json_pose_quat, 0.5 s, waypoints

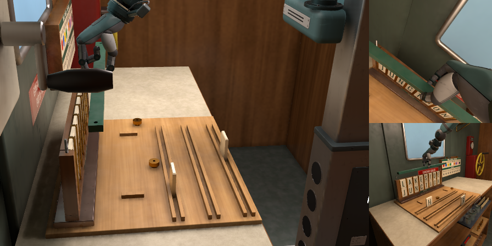R -97 710 247, -13 -2 -99, -2 100 -2, 14, tips 16 25 125, 16 62 126, 7 45 63. Base. Camera -1088 667 597, 89 -15 -43, -15 -99 3
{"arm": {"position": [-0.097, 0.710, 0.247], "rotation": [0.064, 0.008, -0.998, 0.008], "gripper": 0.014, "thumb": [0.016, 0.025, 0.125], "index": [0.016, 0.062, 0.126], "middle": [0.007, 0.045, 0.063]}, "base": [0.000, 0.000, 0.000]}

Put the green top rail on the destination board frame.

{"arm": {"position": [-0.097, 0.769, 0.232], "rotation": [0.064, 0.004, -0.998, 0.007], "gripper": 0.000, "thumb": [0.017, 0.035, 0.123], "index": [0.016, 0.053, 0.124]}}
